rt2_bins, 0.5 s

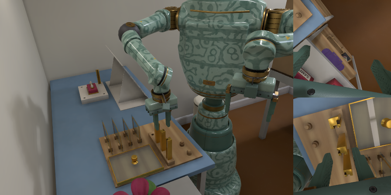R 523 -77 157, -1 1 -100, 77 -64 -1, 36. L 499 209 275, 0 0 -100, 0 100 0, 110. Base. Camera 1160 239 685, -75 -44 -49, -48 88 -6

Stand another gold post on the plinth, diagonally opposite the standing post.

0 128 128 90 128 128 128 171 128 128 128 128 128 128 0 128 128 128
